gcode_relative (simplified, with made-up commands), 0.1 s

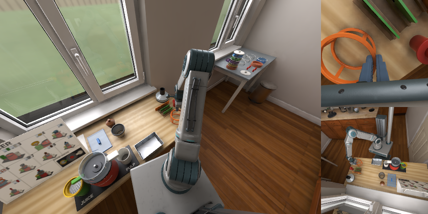R 484 -237 76, 0 -1 -100, 91 -42 0, 6. Base. Camera -3 119 775, 61 -26 -75, -39 -92 0

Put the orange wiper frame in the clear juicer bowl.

G91 G1 X-5.9 Y13.5 Z13.1 A0.0 B0.0 C0.0 S0.0
